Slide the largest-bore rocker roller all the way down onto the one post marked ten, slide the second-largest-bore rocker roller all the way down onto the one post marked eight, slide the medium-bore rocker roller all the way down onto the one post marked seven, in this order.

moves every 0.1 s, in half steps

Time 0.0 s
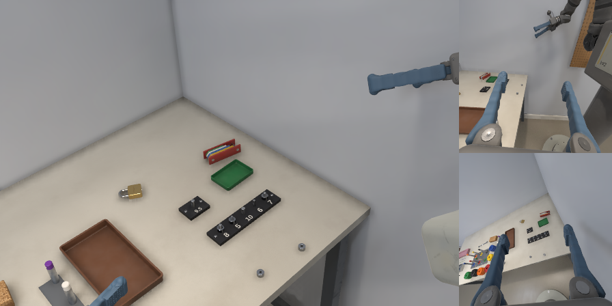C539 R568616440435550556575531559124e572533349 L469644344574507567567508426124e461693250

R500500500500500500460
R494504500501498498460
R483508501501492496460e481508513
R468518503501486493500e461518527
R449528506502480489460e451524534
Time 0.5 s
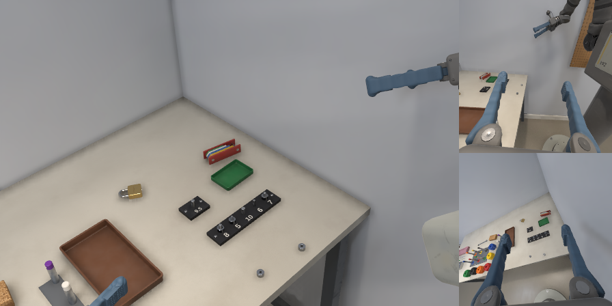C539 R566617440434551555573529562103e570534350 L469644344574507567567508426124e461693250

R438538507503474487460e453526538
R432544507502472486460
R431548509502470486460
R430554507503470484460
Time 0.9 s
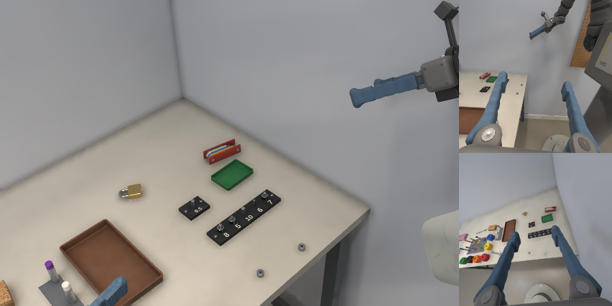C539 R556623442431556546566523571060e563538356 L469644344574507567567508426124e461693250

R430558507505470486463
R430562507505470486500
R430568507505470486500
R431572509503470484500
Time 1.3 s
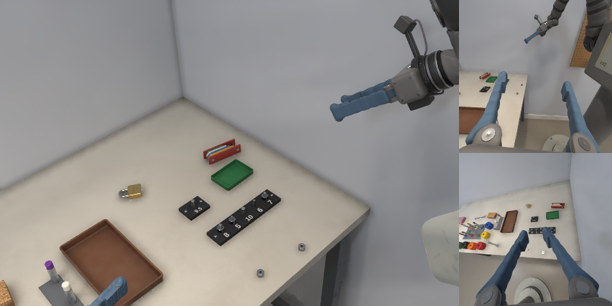C539 R545632443429561536555516582023e557543363 L469644344574507567567508426124e461693250

R430576507503472484500
R430580507503472484500
R430584507503472484500
R432588507505470486500
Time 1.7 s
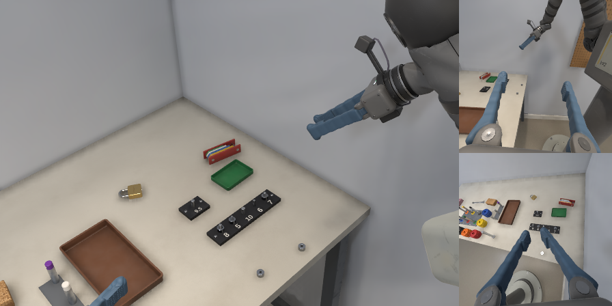C539 R536643444430566527545511589023e549550369 L469644344574507567567508426124e461693250

R432594507505470486500
R432598507505470486500
R431602509503472484500
R431606509503472484500
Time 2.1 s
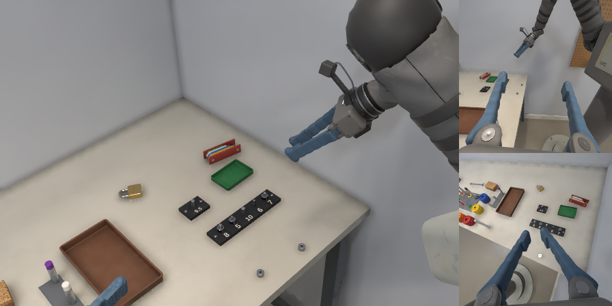C539 R524659445432572516528506596023e541560376 L469644344574507567567508426124e461693250

R431610509503472484500
R432614507503470484500
R432620507505470486500
R432624507505470486500
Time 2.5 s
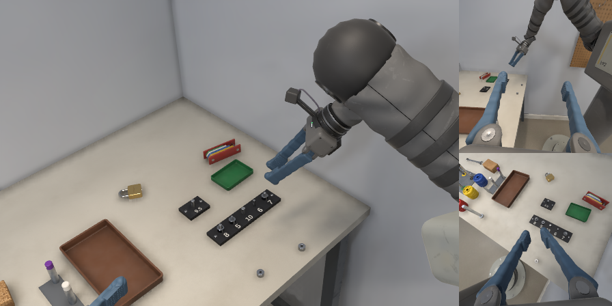C539 R514674447436577507515503599023e534573382 L469644344574507567567508426124e461693250

R432628507505472486500
R431632509505472486500
R438622507503474487500
R448606505502478489500
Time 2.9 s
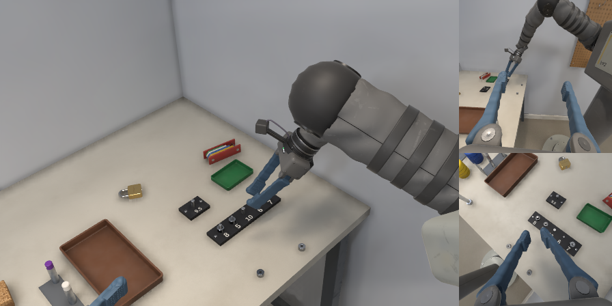C539 R504694448442581499499501600023e528590386 L469644344574507567567508426124e461693250

R465574504502486491500
R479542503
R490518502
hold
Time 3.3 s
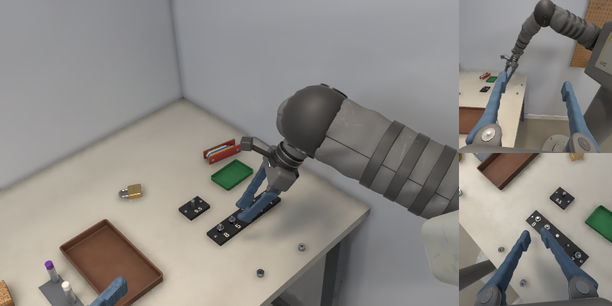C539 R498705448446584495491501600023e526598388 L469644344574507567567508426124e461693250

hold
hold
R486504501500498500500
R469506502
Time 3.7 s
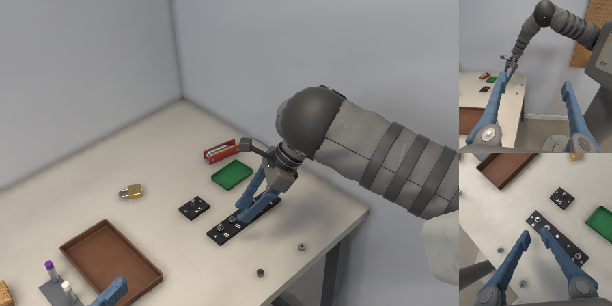C539 R497706448446584495491500600023e526598388 L469644344574507567567508426124e461693250

R448512505500496500500
R434516506
R431522506500496500500
R435524504502496501500
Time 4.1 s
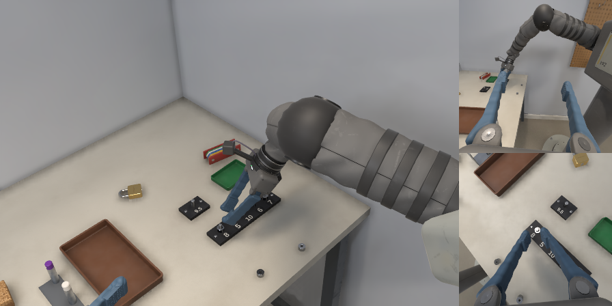C539 R488709449446584493489501599023e525602387 L469644344574507567567508426124e461693250

R452526503
R469530502
R483532501
R492536501500500500500
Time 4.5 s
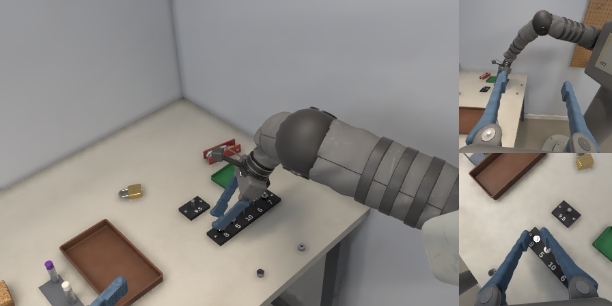C539 R483713449446584493488500599023e524607388 L469644344574507567567508426124e461693250

R496536502
R499534502
R500526500
R500518500
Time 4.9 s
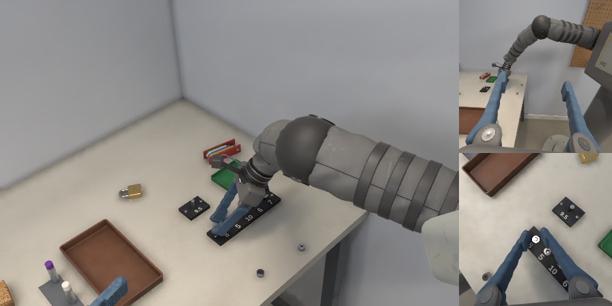C539 R482718450446584493488500599023e524611389 L469644344574507567567508426124e461693250

R500510500
hold
hold
R500502500500500500477
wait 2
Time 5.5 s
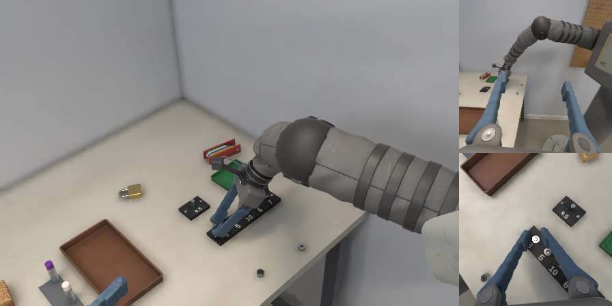C539 R482719450446584493488500599023e524612389 L469644344574507567567508426124e461693250

hold
hold
hold
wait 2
R500492500
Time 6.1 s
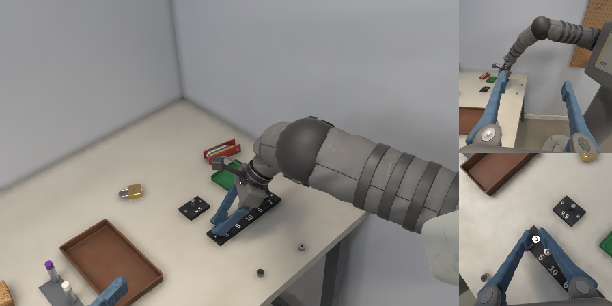C539 R482719449446584493488500599015e524612389 L469644344574507567567508426124e461693250

R500484500
R500472500
R500464500
R500464500
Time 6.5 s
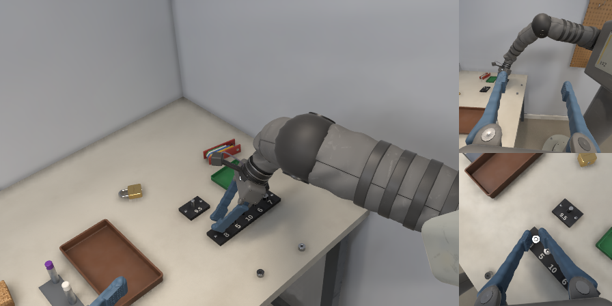C539 R483715449446584493488500599015e524610388 L469644344574507567567508426124e461693250

R505466504
R526470525
R553476549
R575490572
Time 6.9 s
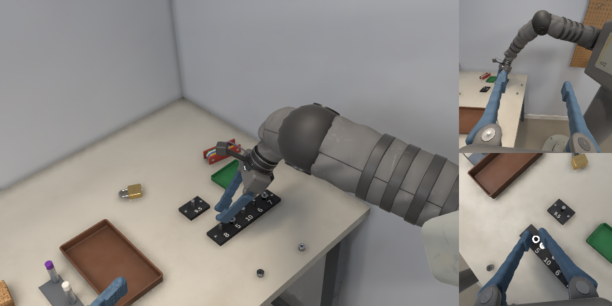C539 R487711454446584493488500599015e525607389 L469644344574507567567508426124e461693250

R581504577
R563514558e531530546
R539516534e514532523
R515512513
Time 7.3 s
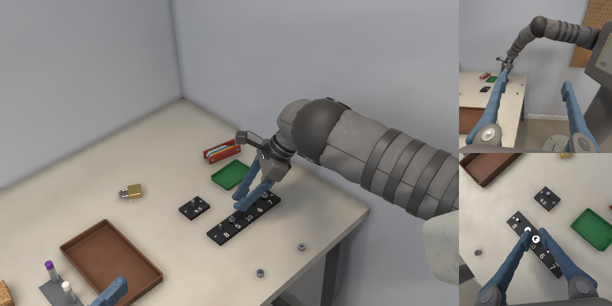C539 R496712462446584493487501599015e531610398 L469644344574507567567508426124e461693250

R505508504
hold
hold
hold
R501504498
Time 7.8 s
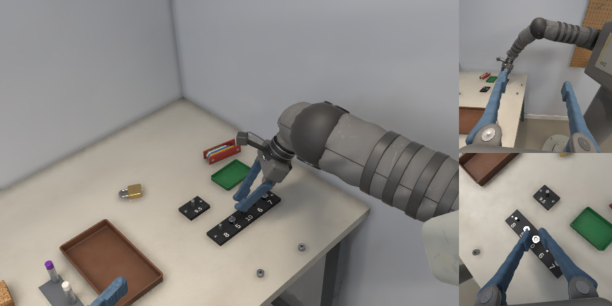C539 R496713463446584493488500599015e530612398 L469644344574507567567508426124e461693250

R501506498
R501510498
R500512500
hold
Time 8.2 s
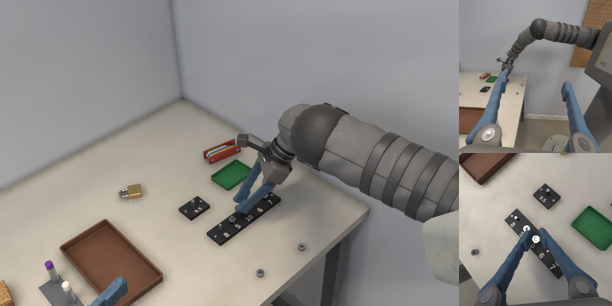C539 R496714462446584493487500599015e530612398 L469644344574507567567508426124e461693250

hold
hold
hold
R500510500
R500518500
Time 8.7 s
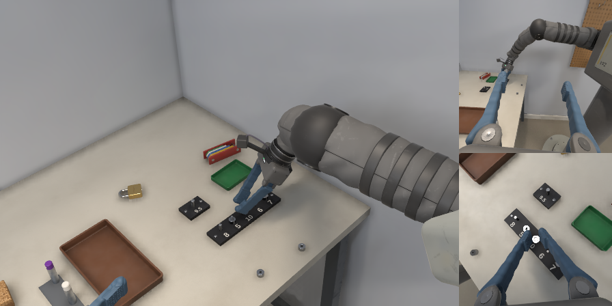C539 R496715462446584493488500599015e530613398 L469644344574507567567508426124e461693250

R500522500
R500522500
R500518500
R502516501
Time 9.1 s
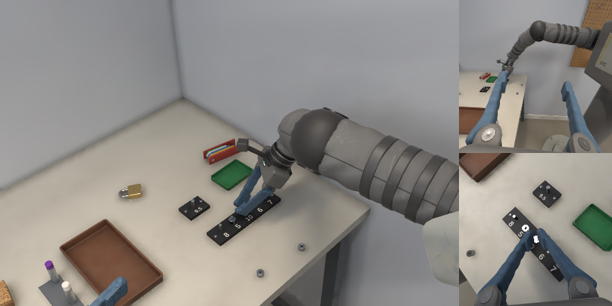C539 R496717462446584493488500599008e531615398 L469644343574507567567508426124e461693250

hold
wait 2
R500510500
R500504500500500500515
R500502500
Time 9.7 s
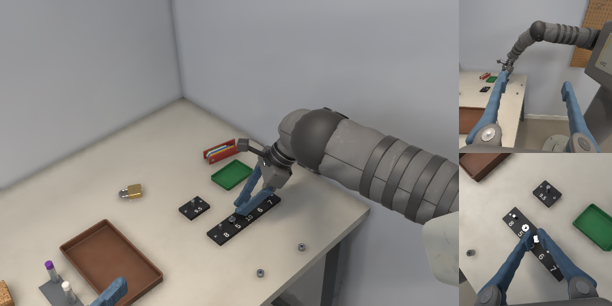C539 R496717462446584493487500599008e531615398 L469644344574507567567508426124e461693250

hold
hold
hold
hold
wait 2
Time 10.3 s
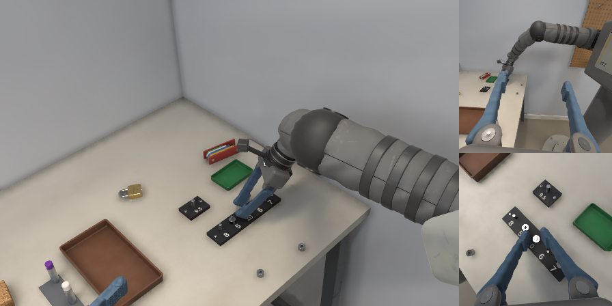C539 R497717462446584493487500599023e531615398 L469644344574507567567508426124e461693250

hold
R500492500
R500484500
R500470500
R502462501500502500500
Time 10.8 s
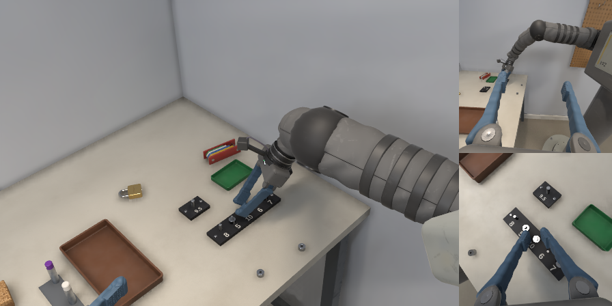C539 R496716462446584493487500599023e530614398 L469644344574507567567508426124e461693250

R508466509500508500500
R518474519498516499500
R533482535498528499500
R547486547500540497500
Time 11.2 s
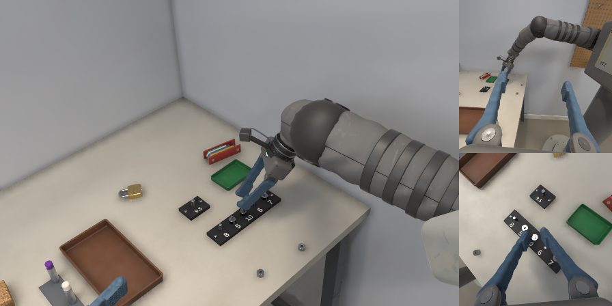C539 R499711465446584497494500600023e530610397 L469644344574507567567508426124e461693250

R555494556500548497500
R556500557500550497500
R550506549500544497500
R541508541501536498500
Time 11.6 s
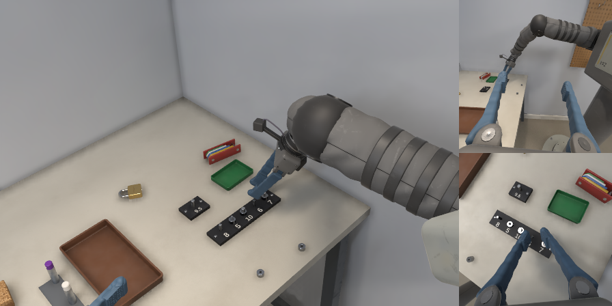C539 R507710473448585510519501598023e531609398 L469644344574507567567508426124e461693250

R527512527
R517512515500512500500
R506510505500506500500
hold
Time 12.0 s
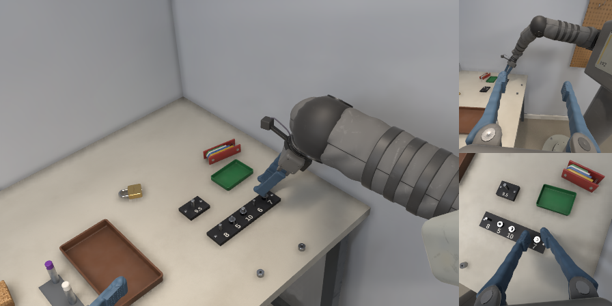C539 R510712476449585515528500596023e532610399 L469644344574507567567508426124e461693250

R500504500
hold
hold
hold
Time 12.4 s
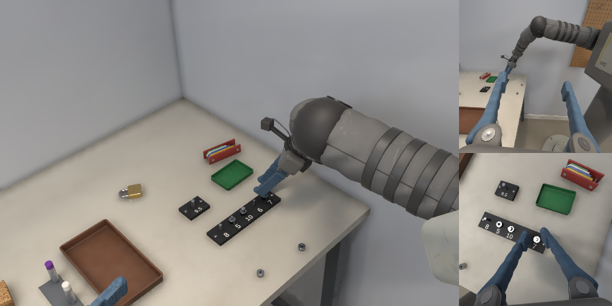C539 R510712476449585515529500596023e531610399 L469644344574507567567508426124e461693250

R500514500
R500528500
R500536500
R500534500
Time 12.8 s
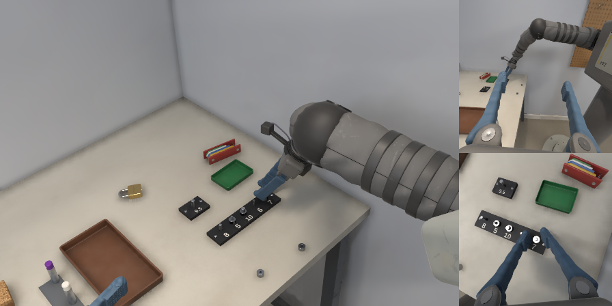C539 R510716476449585515529500596023e532612399 L469644344574507567567508426124e461693250

R500526500
R500520500
hold
hold
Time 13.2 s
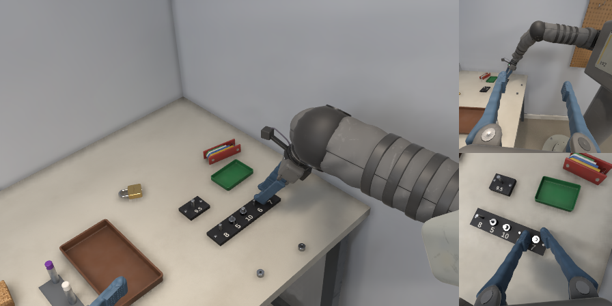C539 R510719476449585515529500596023e532615400 L469644344574507567567508426124e461693250

R500502500500500500477
hold
hold
hold
R500502500
